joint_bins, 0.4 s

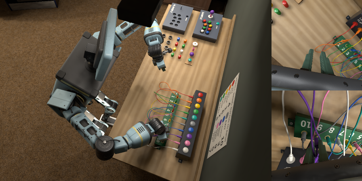R joints 128 31 -109 87 -89 59 27, 625 -135 67, 29 18 -94, -50 86 1, 11. L joints 151 52 -108 122 -88 89 -81, 472 262 200, 30 17 -94, 53 -85 1, 20. Torso joints 400. Base. Camera 612 -593 1396, -18 45 -87, 93 36 -1

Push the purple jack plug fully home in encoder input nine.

128 128 128 129 128 128 129 0 128 128 128 128 128 128 128 46 128 128 128 128
